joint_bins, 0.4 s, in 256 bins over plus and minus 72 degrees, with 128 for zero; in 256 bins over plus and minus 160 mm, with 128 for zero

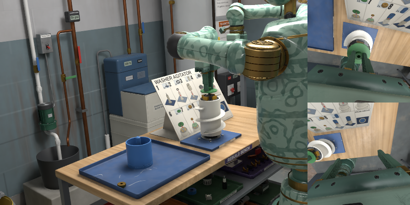R joints 137 63 -119 111 -107 110 -172, 426 -331 317, 0 0 -100, 0 -100 0, 110. L joints 103 -2 -93 81 130 -106 -72, 437 -84 239, 1 -1 -100, -14 -99 0, 20. Torso joints 340. Base. Camera -400 1300 613, 62 -75 -25, -78 -62 -8

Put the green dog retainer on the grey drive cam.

128 128 128 128 128 128 128 255 124 128 127 129 123 130 127 0 128 128 128 128
